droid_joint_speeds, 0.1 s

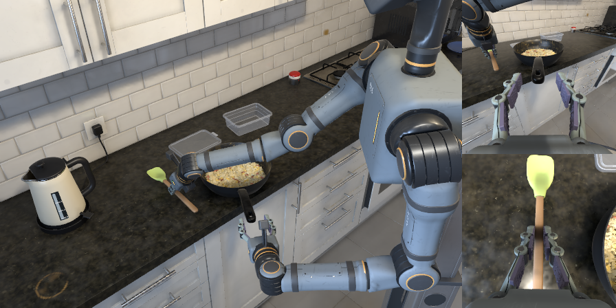R joints 43 -10 36 -42 -61 67, 698 -212 69, 42 -43 -80, -72 -69 0, 15. L joints -12 1 96 83 -75 -94, 410 2 135, 24 -96 -16, -97 -24 0, 62. Torso joints 923. Camera 367 845 999, 10 -80 -59, -100 -9 -4

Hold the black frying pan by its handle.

[-0.10, 0.00, 0.20, 0.03, -0.07, -0.09, 1.00, 0.02, -0.02, -0.03, -0.02, 0.00, -0.01, 0.41, 0.000]
